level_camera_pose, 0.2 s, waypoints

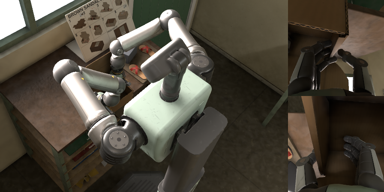R -31 1474 1101, -2 100 4, -62 2 -79, 51, tips 0 -40 145, 23 29 147, 0 29 146, -23 29 147. L -156 1432 953, -48 79 38, -60 1 -80, 18, tips 0 14 142, 23 -19 146, 0 -22 146, -23 -3 139. Base. Camera 2348, 7 81 58, 100 -8 0
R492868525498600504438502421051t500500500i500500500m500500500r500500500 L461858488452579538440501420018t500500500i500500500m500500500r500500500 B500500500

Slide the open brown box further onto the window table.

R491868527494600505438500421025t500521495i500492498m500493498r500493498 L461861488464589529439501421024t500507503i500499501m500501501r500484507
